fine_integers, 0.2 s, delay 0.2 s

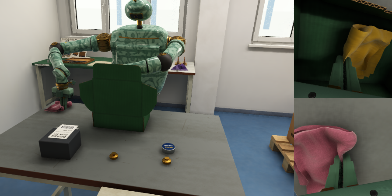R 417 -387 794, 0 -5 -100, 2 100 -5, 4. L 505 -34 837, -1 17 -99, 0 99 17, 2. Base. Camera 1506 299 1296, -93 -16 -34, -18 98 2
41733,-38737,79380,320,31364,-710,365,50506,-3420,83654,-5,-31210,-2680,245,0,0,0

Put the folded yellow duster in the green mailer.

41696,-38894,78843,331,31392,-726,550,50562,-6077,81043,20,-31233,-2945,1855,-4,5,2
